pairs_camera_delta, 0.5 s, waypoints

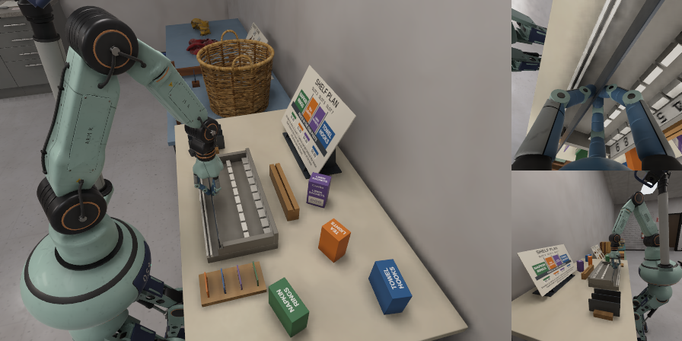R -149 69 1035, 2 76 65, 98 -14 14, 0, tips 0 -9 146, 6 5 144, -4 5 145. Base. Camera 821, -3 -75 -66

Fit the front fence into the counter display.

position x=+0 y=+19 z=+16 rotation rx=+1.3 ry=-0.4 rz=+0.3 grip=+22 thumb thumb_x=+0 thumb_y=+23 thumb_z=-14 index index_x=-23 index_y=-15 index_z=-19 middle middle_x=+25 middle_y=-18 middle_z=-23 | base forward=+0 left=+0 turn_left=+0.0
